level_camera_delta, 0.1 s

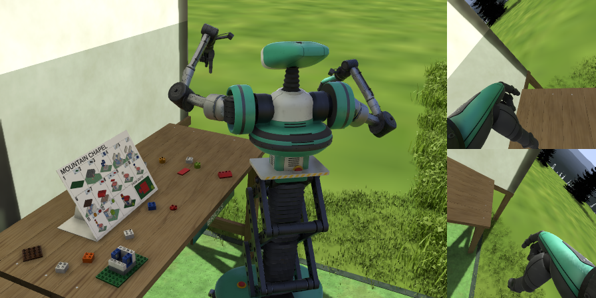R 541 706 2110, 0 100 0, -57 0 82, 49, tips 15 3 124, 15 91 125, 7 44 74, -10 40 66, -22 39 59. L -59 560 2092, 0 100 0, 21 0 -98, 70, tips 15 11 123, 15 -103 124, 6 -44 74, -10 -40 66, -21 -39 60. Base. Camera 1798, 1 43 90, 100 -3 0

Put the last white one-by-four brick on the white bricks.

R499499499500500500501t500500500i500500500m500500500r500500500l500500500 L460525480500488500481t500487501i500516496m500500500r500500500l500500500 B500500500
